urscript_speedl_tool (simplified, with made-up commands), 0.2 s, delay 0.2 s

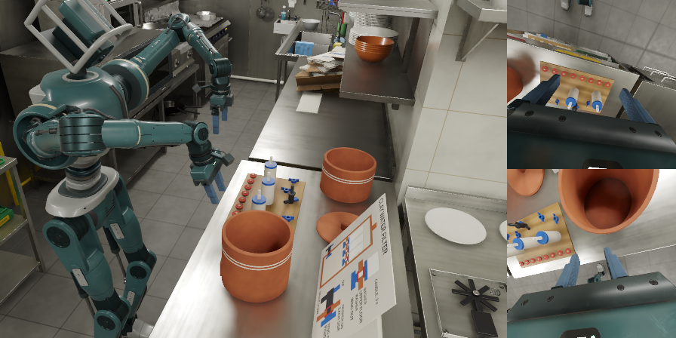R -73 666 977, 29 95 7, -28 16 -94, 46. L -94 626 1371, 0 100 0, 18 0 98, 110. Base. Camera 919, 2 51 86, 100 -4 0

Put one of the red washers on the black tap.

right: speedl(in_tool([0.056, 0.038, 0.052, -0.24, -0.18, 1.94]), a=5)
right: rq_move(149)
left: speedl(in_tool([0.000, 0.000, 0.000, 0.00, 0.00, 0.00]), a=5)
left: rq_move(0)
set_base([0.000, 0.000, 0.00])
